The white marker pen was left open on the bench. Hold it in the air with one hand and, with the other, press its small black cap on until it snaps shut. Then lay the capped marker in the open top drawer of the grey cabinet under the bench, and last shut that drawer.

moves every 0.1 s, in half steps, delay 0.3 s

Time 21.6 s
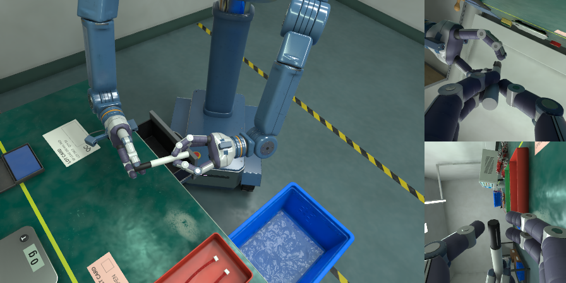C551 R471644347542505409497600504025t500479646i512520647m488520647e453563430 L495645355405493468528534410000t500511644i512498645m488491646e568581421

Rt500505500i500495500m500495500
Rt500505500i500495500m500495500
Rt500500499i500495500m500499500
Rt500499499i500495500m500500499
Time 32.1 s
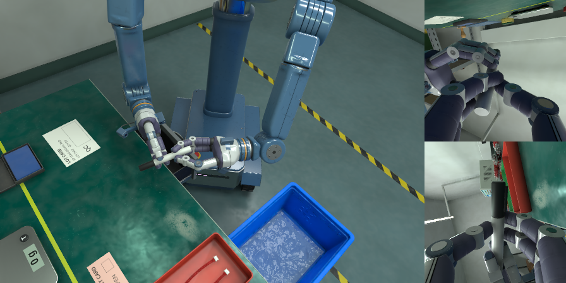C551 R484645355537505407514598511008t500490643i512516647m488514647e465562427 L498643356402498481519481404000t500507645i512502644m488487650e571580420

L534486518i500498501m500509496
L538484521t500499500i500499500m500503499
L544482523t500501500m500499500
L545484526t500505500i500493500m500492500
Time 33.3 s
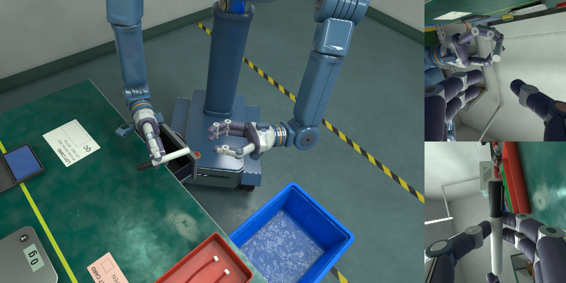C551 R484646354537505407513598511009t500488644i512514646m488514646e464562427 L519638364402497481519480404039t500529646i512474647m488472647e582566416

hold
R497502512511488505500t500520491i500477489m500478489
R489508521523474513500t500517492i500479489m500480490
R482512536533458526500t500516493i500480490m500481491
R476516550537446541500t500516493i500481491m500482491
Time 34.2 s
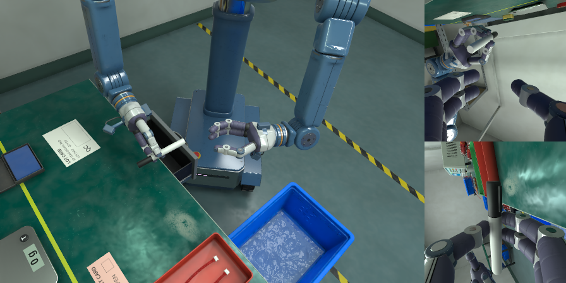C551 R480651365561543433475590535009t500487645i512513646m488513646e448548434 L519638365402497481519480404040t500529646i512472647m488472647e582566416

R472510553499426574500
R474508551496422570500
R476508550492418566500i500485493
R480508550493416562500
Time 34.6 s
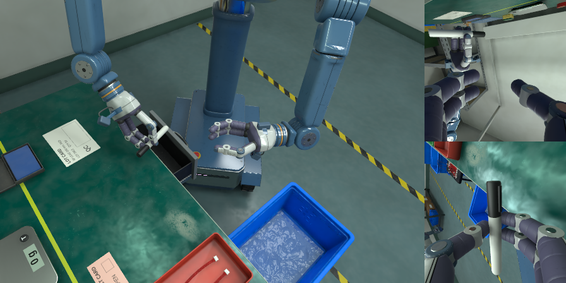C551 R474654376553578467420559510010t500486645i512513646m488513646e447536439 L519637364402497481519480404040t500529646i512472647m488472647e582566416

R482508550493414558500m500486494
R482508548496412554500
R484508548498408548500
R484508546501406544500
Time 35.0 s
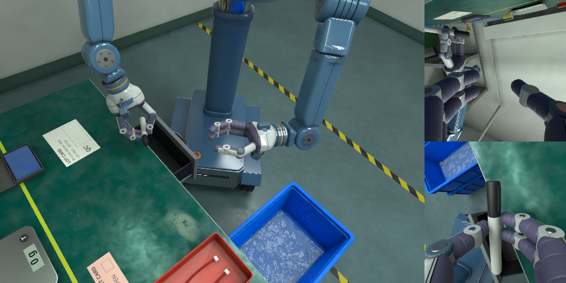C551 R468657387527595486413518454010t500486645i512513646m488513646e455529439 L519637364402497481519480404040t500529646i512472647m488472647e582566416

R484508548503404539500
R484508548506402535500
R484506550508400531500
R488508551511400527500
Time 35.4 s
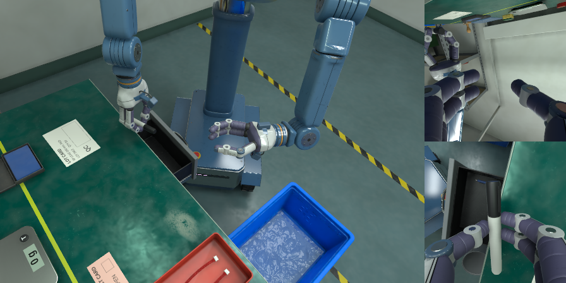C551 R465659396501600495460496409010t500486645i512513646m488513646e466525437 L519637364402497481519480404040t500529646i512472647m488472647e582566416

R490508551515400524500
R492510551516400522500
R496512554516398518500
R500512554518400514500
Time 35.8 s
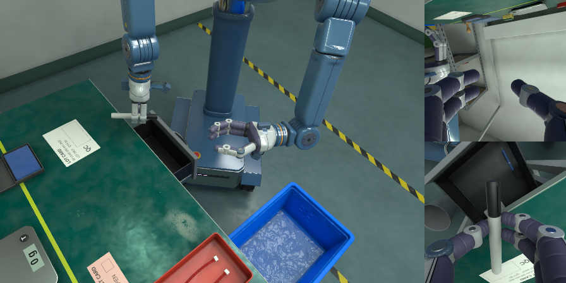C551 R463660405484599498531503405010t500486645i512513646m488513646e474525436 L519637365402497481519480404040t500529646i512472647m488472647e582566416

R505512557521398511500
R511512558519400506500
R515512560520400502500
R519512559518408500500
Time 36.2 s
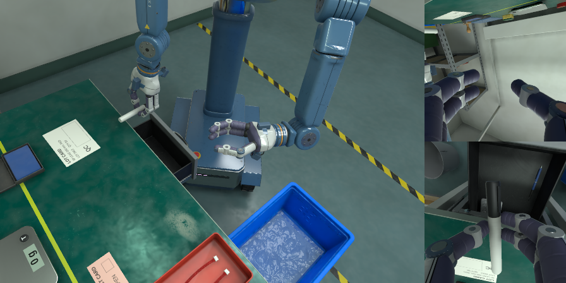C551 R464662414476597496586519452010t500486645i512513646m488513646e481525435 L519637364402497481519480404040t500529646i512472647m488472647e582566416

R520510553516424498500
R519508545510446497500
R514506534504470498500
hold
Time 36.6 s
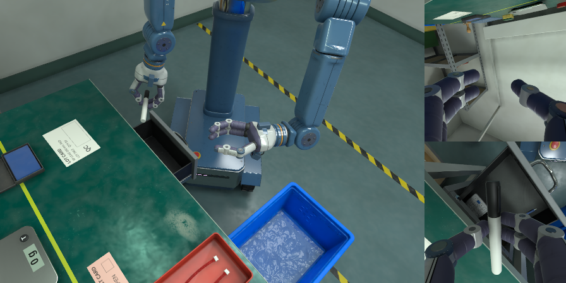C551 R467663422479598495596522517010t500486645i512513646m488513646e485525435 L519637365402497481519480404040t500529646i512472647m488472647e582566416

hold
R508504519500500500500
hold
R508504517
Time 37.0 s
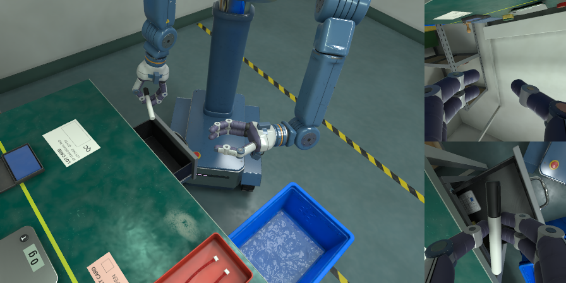C551 R468664424480598494593520530010t500486645i512513646m488513646e485525435 L519637364402497481519480404040t500529646i512472647m488472647e582566416

hold
R508506517t500517492i500486494m500487494
R505524513498500502500
R501548508494500501500
R496576503492500501500
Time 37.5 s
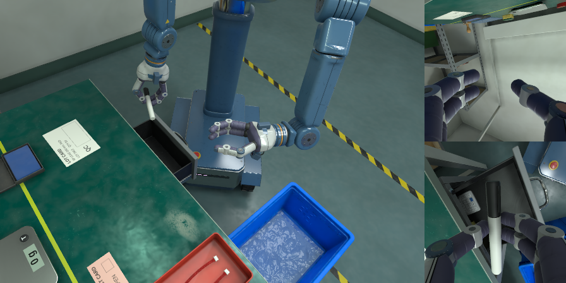C551 R468664424481598495593520530010t500486645i512513646m488513646e485525435 L519637364402497481519480404040t500529646i512472647m488472647e582566416

R492594499494500499500
R488602497494502499500
R486604496
R486604496
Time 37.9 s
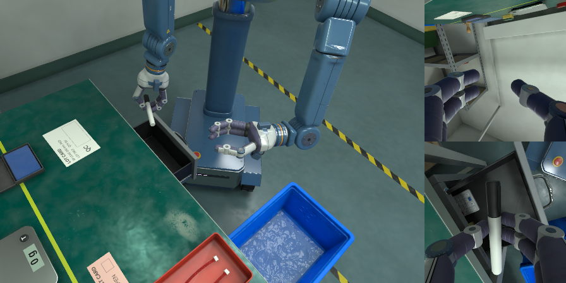C551 R467676423480598491593521530010t500486645i512513646m488513646e480540429 L519637365402497481519480404040t500529646i512472647m488472647e582566416

R486608496
R488606499
R490604501
R494602503
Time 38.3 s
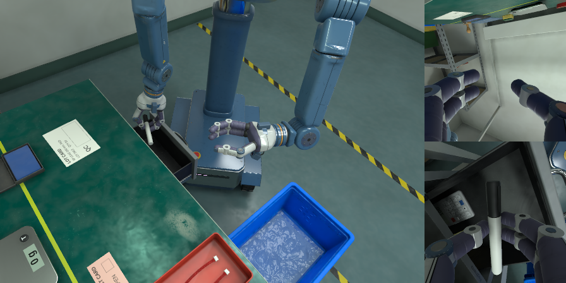C551 R464699420481598490593521528010t500486645i512513646m488513646e475563425 L519637365402497481519480404040t500529646i512472647m488472647e582566416

R497598508
R499586510
R499570512
R499548512
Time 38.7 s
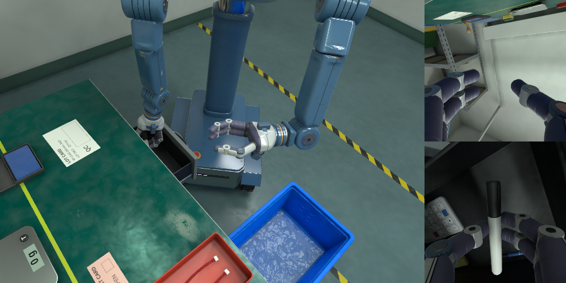C551 R462722419481598490593521528010t500486645i512513646m488513646e474586428 L519638364402497481519480404040t500529646i512472647m488472647e582566416

R499526512
R499508512
hold
R496492514500500502500
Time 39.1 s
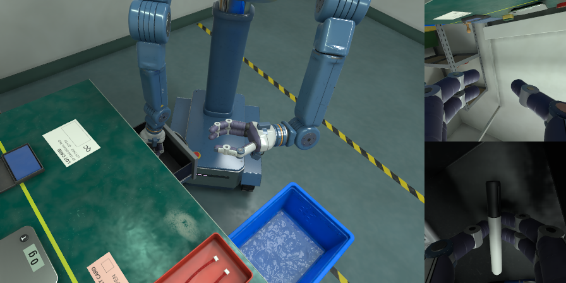C551 R463736419481598490593521528010t500486645i512513646m488513646e475598432 L519637364402497481519480404040t500529646i512472647m488472647e582566416

hold
hold
Rt500513494i500490496m500490496
Rt500504499i500496499m500497499
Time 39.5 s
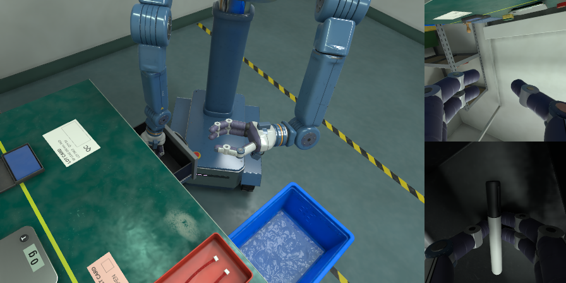C551 R463738419480597490593522528010t500486645i512513646m488513646e475599433 L519637364402497481519480404040t500529646i512472647m488472647e582566416

Rt500499500i500501500m500501500
Rt500497500i500503500m500503500
Ri500504500m500503500
Ri500503500
Rt500499500m500501500
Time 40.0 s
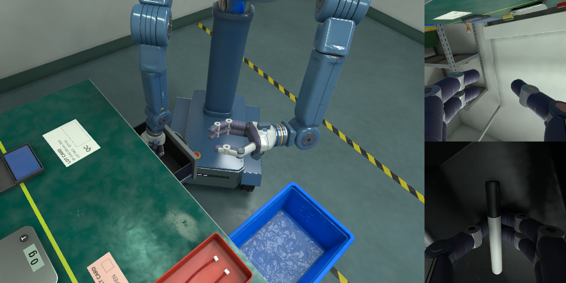C551 R463738419480597490593522528013t500484646i512514646m488514646e475599433 L519637365402497481519480404040t500529646i512472647m488472647e582566416

Ri500502501
R498488516t500496500i500506501m500503500
R496472514t500496500i500507501m500504500
R495450511i500505501
